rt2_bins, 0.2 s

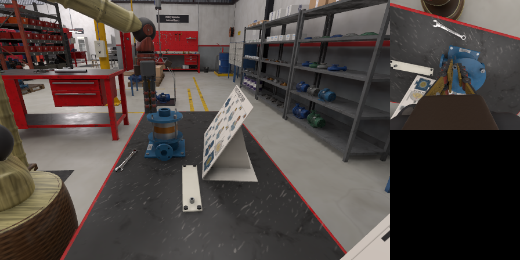R 476 230 209, 1 0 -100, -20 98 0, 11. Camera 552 -614 435, 11 93 -36, 99 -12 1

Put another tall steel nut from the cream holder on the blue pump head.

0 130 129 125 128 128 128 237
